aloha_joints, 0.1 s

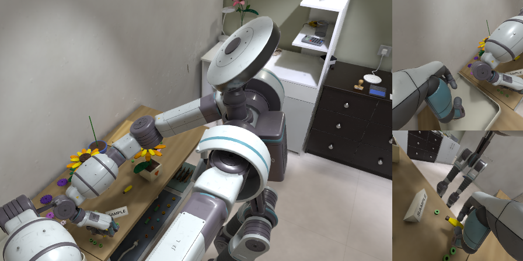R joints 77 -11 -96 51 -80 100 49, 526 235 44, -3 0 -100, -96 -27 3, 7, tips 24 37 133, 27 74 135, 9 54 88. L joints 110 85 -100 112 91 -50 -3, 602 439 352, 0 0 -100, -87 49 0, 14, tips 24 -34 133, 26 -82 135, 9 -54 93. Torso joints 544. Base. Camera -88 828 1271, 24 -73 -64, -95 -31 0
[1.913, 1.478, -1.754, 1.957, 1.585, -0.870, -0.046, 0.12, 0.024, -0.034, 0.133, 0.026, -0.082, 0.135, 0.009, -0.054, 0.093, 1.342, -0.193, -1.675, 0.898, -1.395, 1.738, 0.856, 0.06, 0.024, 0.037, 0.133, 0.027, 0.074, 0.135, 0.009, 0.054, 0.088, 0.544, 0.000, 0.000, 0.000]

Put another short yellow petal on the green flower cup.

[1.913, 1.478, -1.754, 1.958, 1.584, -0.870, -0.045, 0.12, 0.024, -0.034, 0.133, 0.026, -0.082, 0.135, 0.009, -0.054, 0.093, 1.348, -0.186, -1.674, 0.915, -1.392, 1.744, 0.860, 0.04, 0.024, 0.039, 0.132, 0.026, 0.073, 0.135, 0.009, 0.054, 0.089, 0.544, 0.000, 0.000, 0.000]
